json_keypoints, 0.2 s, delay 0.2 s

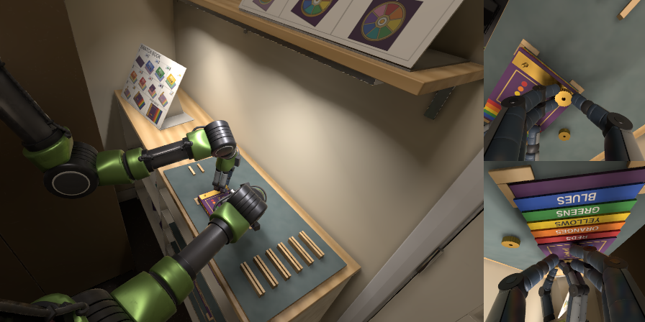R 563 116 937, -4 67 -74, -100 -5 0, 15, tips 0 -16 145, 12 16 147, -12 16 147. L 574 195 933, -2 -1 -100, 78 62 -2, 16, tips 0 18 144, 12 -15 146, -12 -15 146. Camera 263 -350 1527, 44 66 -61, 87 -48 11
{"right": {"points": [567.5, 35.0, 1025.4, 580.7, 116.7, 936.7, 545.5, 114.9, 936.8], "thumb": [0.0, -16.5, 145.0], "index": [11.5, 15.8, 146.5], "middle": [-11.5, 16.0, 146.7]}, "left": {"points": [576.4, 196.6, 1052.7, 587.7, 206.3, 932.3, 559.9, 184.1, 933.2], "thumb": [0.0, 17.8, 144.4], "index": [11.5, -14.9, 145.9], "middle": [-11.5, -14.9, 145.8]}}

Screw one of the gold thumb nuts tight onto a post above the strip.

{"right": {"points": [566.8, 35.5, 1021.8, 580.7, 117.1, 933.0, 544.2, 115.2, 933.1], "thumb": [0.0, -16.6, 145.0], "index": [11.5, 17.0, 148.1], "middle": [-11.5, 16.1, 146.7]}, "left": {"points": [576.0, 196.0, 1053.0, 593.2, 199.2, 932.8, 556.4, 191.2, 933.2], "thumb": [0.0, 19.8, 144.4], "index": [11.5, -16.6, 146.0], "middle": [-11.5, -16.6, 145.8]}}
